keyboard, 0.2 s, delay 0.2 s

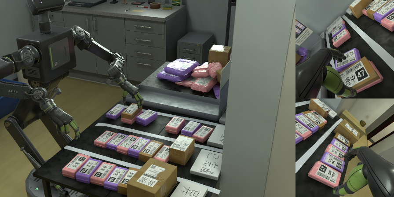R -379 886 1410, 7 100 -3, 90 -8 -43, 84, tips 15 -3 124, 24 96 125, 7 96 125, -10 40 66, -21 39 59. L -107 980 1872, 7 100 -2, -90 7 44, 85, tips 15 3 124, 24 -96 125, 6 -97 125, -10 -40 66, -22 -39 59. Base. Camera 1073, -1 45 89, 100 2 0

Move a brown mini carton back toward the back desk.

R> x1 L> a1 f13 e1 l1 x1
